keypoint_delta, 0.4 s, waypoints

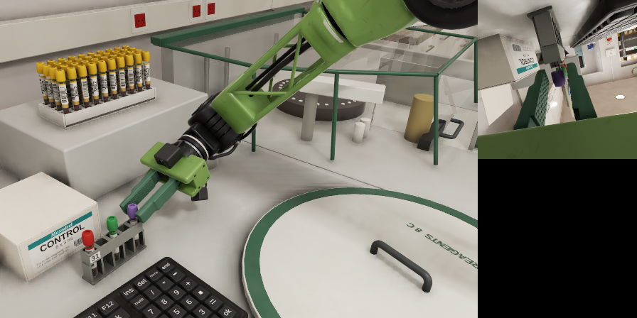R -157 408 554, -55 36 -75, 81 0 -59, 27. Camera 479, 2 47 88, 100 -4 0

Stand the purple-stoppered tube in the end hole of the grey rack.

R501496500492501506506500495
